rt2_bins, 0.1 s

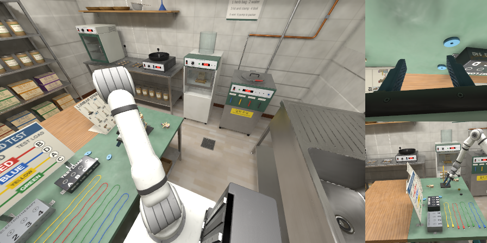R 548 -254 114, 55 17 -82, -30 95 0, 64. Base. Head -68 43. Camera -45 73 777, 28 -68 -68, -93 -38 0

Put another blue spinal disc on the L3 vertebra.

0 138 141 119 128 128 138 106 128 128 128 128 128
